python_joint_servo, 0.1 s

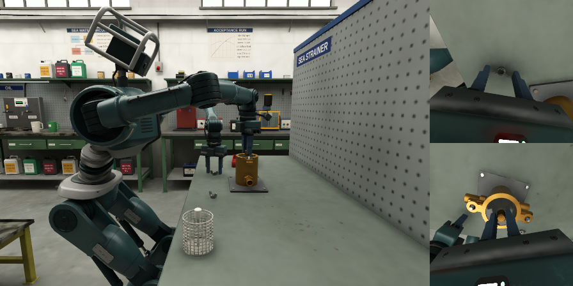R joints 104 11 -99 74 -75 88 -144, 507 -16 142, 0 -1 -100, 44 -90 0, 19. L joints 111 31 -126 118 -84 61 -34, 379 122 20, 0 1 -100, 92 -39 0, 49. Torso joints 265. Base. Camera 372 -905 315, 1 99 -16, 100 -1 0
right.servo_j([1.815, 0.196, -1.730, 1.300, -1.310, 1.537, -2.519])
right.gripper.move(0.019)
left.servo_j([1.945, 0.540, -2.198, 2.054, -1.467, 1.058, -0.590])
left.gripper.move(0.049)
torso.move(0.265)
base.move(0.000, 0.000, 0.000)

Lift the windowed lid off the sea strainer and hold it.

right.servo_j([1.816, 0.196, -1.730, 1.300, -1.309, 1.538, -2.519])
right.gripper.move(0.009)
